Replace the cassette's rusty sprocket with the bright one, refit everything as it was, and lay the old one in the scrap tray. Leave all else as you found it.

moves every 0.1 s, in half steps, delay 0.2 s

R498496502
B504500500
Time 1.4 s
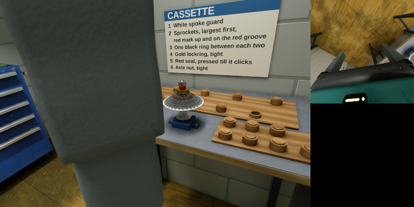C524 R490513275500600500464500593110

B514500500
R498498502 B529500500
B543500500
R500500502 B553500500
B559500500
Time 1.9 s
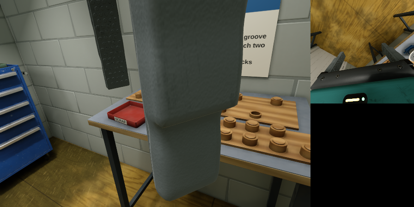C524 R499513278500600500464500593110

B562500500
B561500500
B555500500
B546500500
B534500500
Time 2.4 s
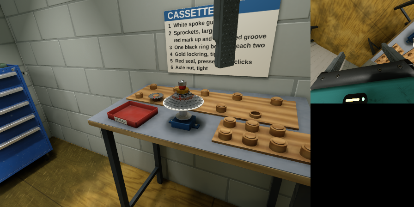C524 R528513289500600500464500593110

B520500500
hold
hold
hold
hold
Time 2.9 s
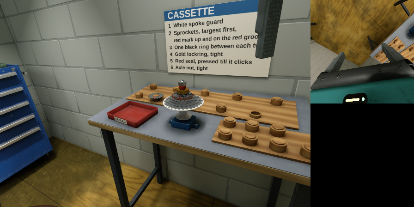C524 R536512292500600500464500593110

hold
hold
hold
R495496518500496500460
R491498541500490500460
R482498579500484500460
